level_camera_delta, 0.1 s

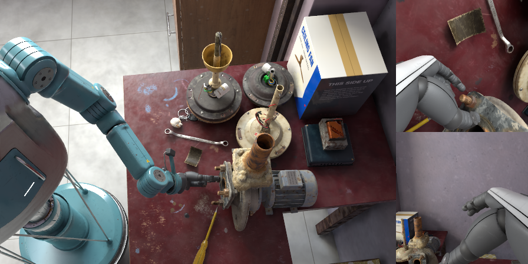R -272 700 -6, 40 60 69, 90 -40 -17, 96, tips 15 -12 123, 21 106 124, 4 106 125. L 51 1193 381, 99 15 6, 15 -97 -21, 28, tips 15 -17 124, 15 -76 125, 6 -44 74. Camera 1256, 0 91 41, 100 0 0

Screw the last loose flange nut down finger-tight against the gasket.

R500500500 L500500500455493497496t500498500i500502501m500500499
